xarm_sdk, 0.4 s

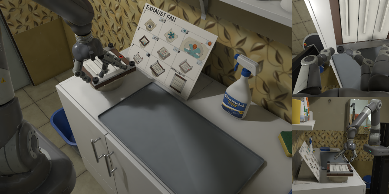R 485 220 138, 4 -2 -100, 93 -37 4, 34, tips 0 -30 176, 30 123 159, 0 28 178, -30 125 157. Camera 26 -463 809, 53 47 -71, 65 -76 -2
arm.set_servo_cartesian([485.0, 220.2, 137.6, 177.8, 0.2, 68.3])
arm.set_gripper_position(192)
arm.move_thumb(0.0, -29.8, 175.9)
arm.move_index(30.3, 122.5, 159.0)
arm.move_middle(0.0, 27.9, 178.1)
arm.move_ring(-30.3, 125.1, 156.7)

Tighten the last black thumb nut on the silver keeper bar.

arm.set_servo_cartesian([484.6, 218.8, 138.0, 178.0, -0.1, 116.1])
arm.set_gripper_position(193)
arm.move_thumb(0.0, -29.5, 175.8)
arm.move_index(30.3, 125.1, 156.5)
arm.move_middle(0.0, 27.4, 177.9)
arm.move_ring(-30.3, 125.0, 157.0)
